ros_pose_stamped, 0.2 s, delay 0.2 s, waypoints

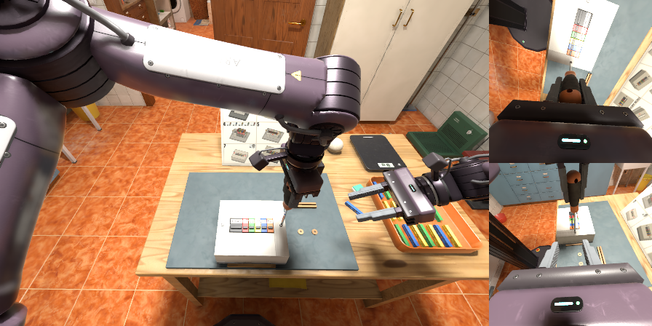R 381 -263 233, 1 86 -51, 100 -1 1, 46. L 400 -107 247, 0 0 -100, 98 18 0, 33. Base. Camera 134 -3 651, 67 1 -74, 1 -100 0
right_pose: {position: {x: 0.3808, y: -0.2625, z: 0.2327}, orientation: {x: -0.617, y: -0.612, z: -0.354, w: 0.346}}
right_gripper: {position: 0.0463}
left_pose: {position: {x: 0.3997, y: -0.1066, z: 0.2465}, orientation: {x: 0.640, y: 0.768, z: 0.000, w: 0.001}}
left_gripper: {position: 0.0326}
base: {forward: 0.0000, left: 0.0000, turn_left: 0.000}

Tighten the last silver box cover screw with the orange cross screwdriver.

right_pose: {position: {x: 0.3802, y: -0.2622, z: 0.2325}, orientation: {x: -0.617, y: -0.612, z: -0.353, w: 0.346}}
left_pose: {position: {x: 0.4017, y: -0.1066, z: 0.2465}, orientation: {x: 0.286, y: 0.958, z: 0.001, w: 0.000}}
left_gripper: {position: 0.0005}
base: {forward: -0.0003, left: -0.0001, turn_left: 0.000}
